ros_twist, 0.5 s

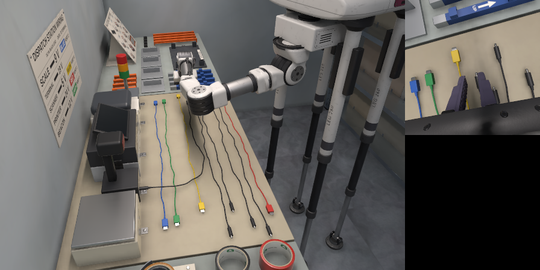R 451 -478 898, -16 -41 -90, -93 37 0, 20. Base. Camera 1072 865 1649, -38 -72 -57, -88 48 -2

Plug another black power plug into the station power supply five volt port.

twist: {linear: {x: -0.002, y: 0.028, z: -0.096}, angular: {x: 0.00, y: 0.00, z: 0.02}}
gripper: {position: 0.020}
cmd_vel: {linear: {x: 0.000, y: 0.000}, angular: {z: 0.000}}
